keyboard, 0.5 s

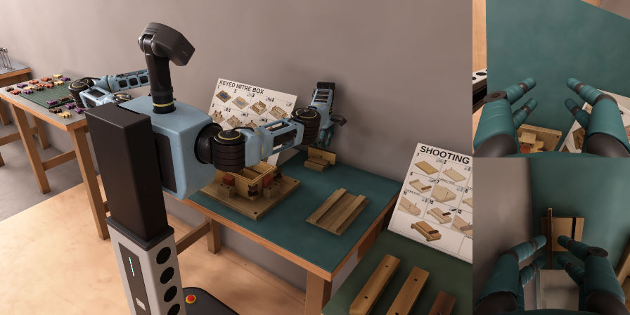R 316 695 1333, 2 100 1, -61 2 -79, 15, tips 19 -15 131, 19 17 131, -19 17 131, -19 -17 131. L -311 645 1457, 0 100 0, 42 0 91, 44, tips 19 30 131, 19 -30 131, -19 -30 131, -19 30 131. Base. Camera 781, -2 49 87, 100 4 0

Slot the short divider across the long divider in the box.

R> d1 f41 z6 thumb 0 -2 1 L> s1
